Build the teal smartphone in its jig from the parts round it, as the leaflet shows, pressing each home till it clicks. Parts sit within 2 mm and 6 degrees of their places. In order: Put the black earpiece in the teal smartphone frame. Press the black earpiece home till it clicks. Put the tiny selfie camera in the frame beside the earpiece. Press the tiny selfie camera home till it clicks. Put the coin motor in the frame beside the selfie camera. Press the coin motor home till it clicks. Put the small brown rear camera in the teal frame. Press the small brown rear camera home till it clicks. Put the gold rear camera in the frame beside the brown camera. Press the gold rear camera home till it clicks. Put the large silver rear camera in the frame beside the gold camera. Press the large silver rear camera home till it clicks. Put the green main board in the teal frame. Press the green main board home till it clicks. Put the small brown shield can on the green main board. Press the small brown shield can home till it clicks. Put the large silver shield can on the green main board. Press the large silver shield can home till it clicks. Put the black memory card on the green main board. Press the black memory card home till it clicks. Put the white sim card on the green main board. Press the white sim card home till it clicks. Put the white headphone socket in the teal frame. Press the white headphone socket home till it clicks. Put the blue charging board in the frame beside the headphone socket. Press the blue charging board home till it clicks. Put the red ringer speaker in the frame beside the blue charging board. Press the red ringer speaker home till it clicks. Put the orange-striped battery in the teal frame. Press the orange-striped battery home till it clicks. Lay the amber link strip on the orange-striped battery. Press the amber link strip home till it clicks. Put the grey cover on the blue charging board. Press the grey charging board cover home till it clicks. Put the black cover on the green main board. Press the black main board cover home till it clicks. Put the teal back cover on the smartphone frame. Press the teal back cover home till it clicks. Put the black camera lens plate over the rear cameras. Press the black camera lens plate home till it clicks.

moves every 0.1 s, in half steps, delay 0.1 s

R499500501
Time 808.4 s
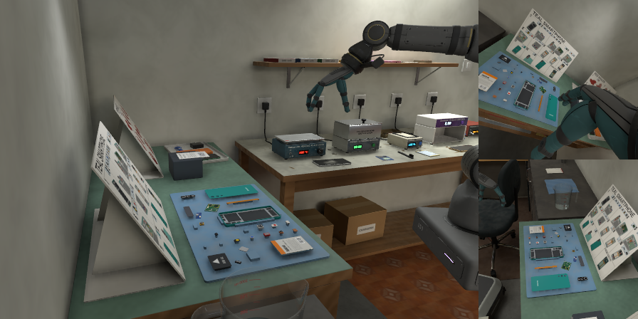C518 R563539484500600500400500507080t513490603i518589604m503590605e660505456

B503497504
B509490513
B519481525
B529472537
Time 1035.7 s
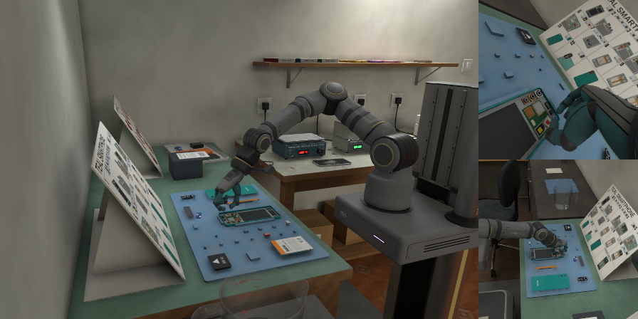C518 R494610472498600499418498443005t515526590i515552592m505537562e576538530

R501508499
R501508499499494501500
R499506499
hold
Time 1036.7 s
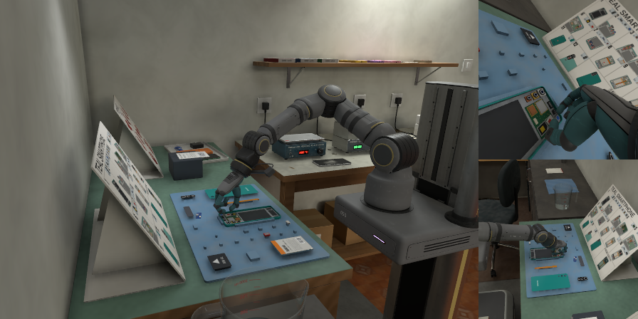C518 R494611472497600498420496440005t515526590i515552592m505537562e576540531

R500504500t500505500i501495500
R500504500500504500500t500503500i500495500
R500504500500504500500t500502500i500495500
R500504500500504500500t500503500
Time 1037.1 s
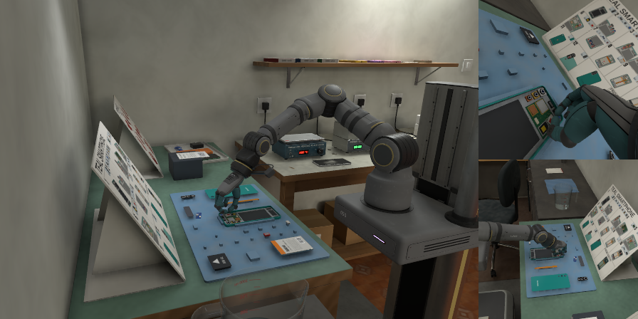C518 R494612472497600498419496441000t515532591i516546592m505536562e576540531

R500504500500504500500t500503500
Rt500504500i500498499
R500504500t500500499
R500506500t501502498i501496498m500500498
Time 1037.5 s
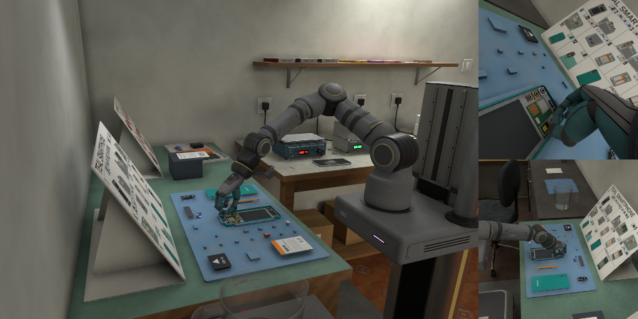C518 R494613472497600498418496443000t515534591i516544592m505536562e576538530

Rm500500497
Rt500502499
Rt500502499m500500497
hold
hold
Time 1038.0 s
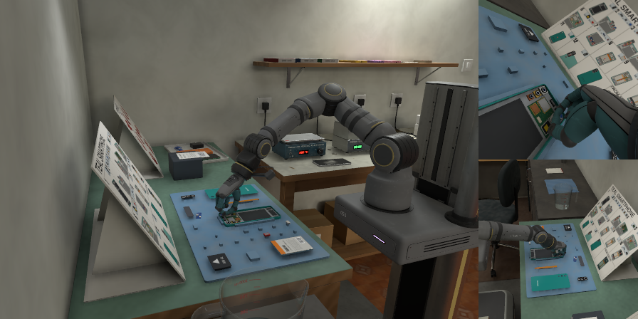C518 R494613472497600498418497443000t515533590i516542592m505537558e576538530

R499502499
hold
R499504499
Ri500498499
Rt500501499
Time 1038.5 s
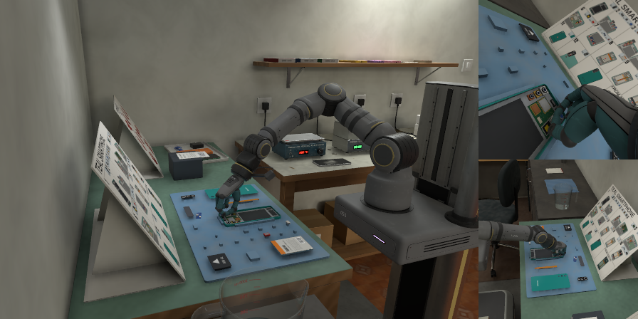C518 R494614472497600498418497443000t515533590i516542592m505536558e575538530

hold
hold
hold
hold
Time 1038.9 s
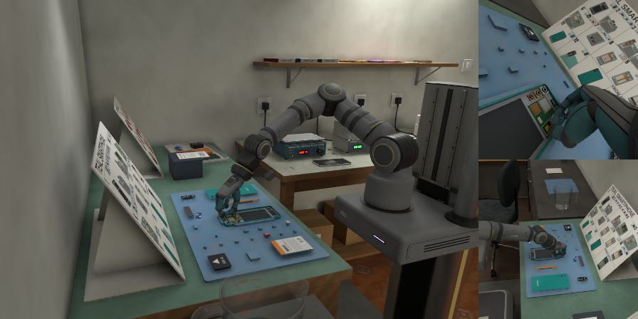C518 R494614471497600498418496443000t515533590i516542592m505536558e575539530

hold
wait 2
R500500500500504500500t500502499
R500502500500516500500t500503499
R500502500501532499500e501442451
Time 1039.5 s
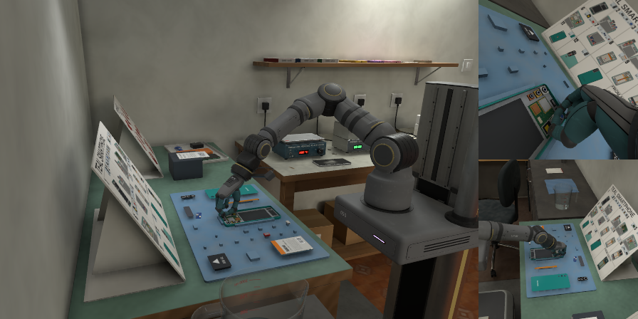C518 R494614472497600498418496443000t515533590i516542592m505536558e575538530

R501502501501544499500
R501500501500548500500e503424415
R501500501500538500500
R499500501
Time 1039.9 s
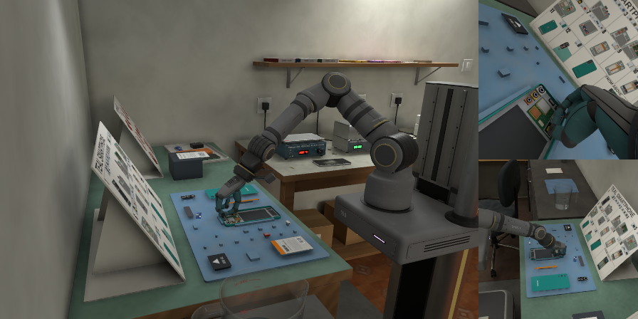C518 R494614472497600499408497460000t514533590i516542591m505536558e575528521

R499496501
R499492501
R497484508
R494478514
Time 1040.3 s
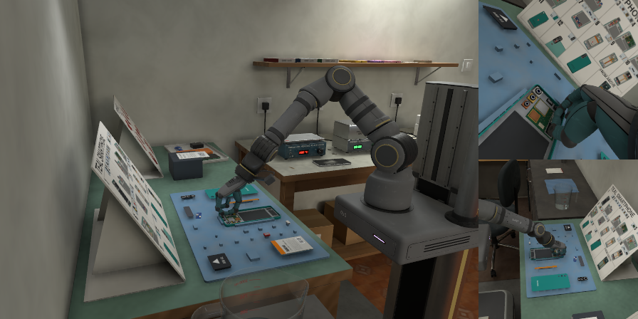C518 R494614472497600499405497470000t514533590i516542592m505536558e576525516

R494480514
hold
hold
R499498501
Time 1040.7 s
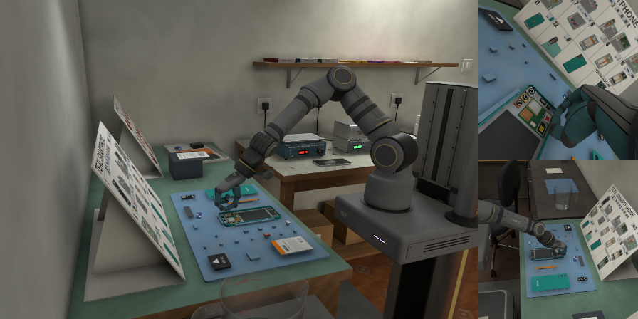C518 R493611474497600499405497470000t514533590i516542592m505536558e577525518

hold
hold
R501506496500486500500
R501510490500472500500
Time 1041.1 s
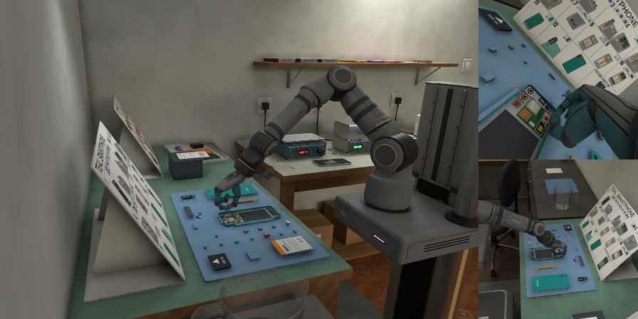C518 R493611474497600499405497469000t514533590i516542592m505536558e577525518

R503512489499466501500
R501510490499470501500
R501508493
R500508497500490500500
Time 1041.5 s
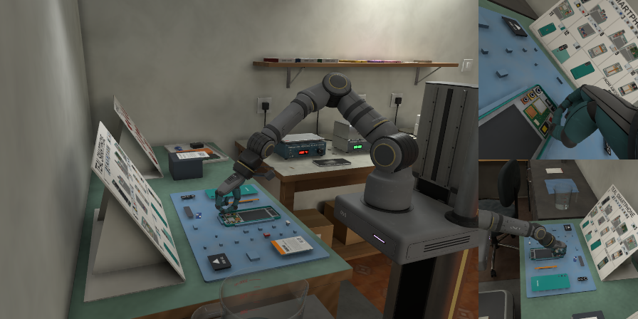C518 R494613472497600499411497454000t514533590i516542592m505536558e576530524

R499508499t501502499
R500508500
hold
hold
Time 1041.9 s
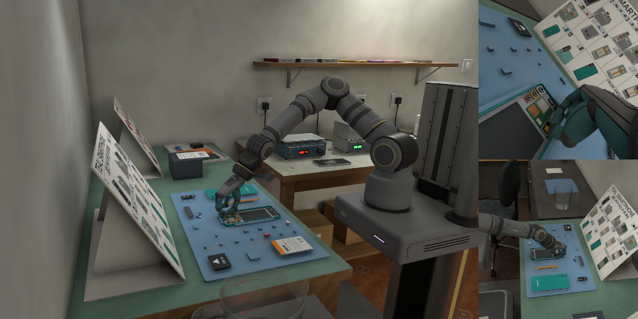C518 R494614472497600498412497452000t515533590i516542592m505536558e576533525

hold
Rt500501499
hold
hold
R497502500500504500500
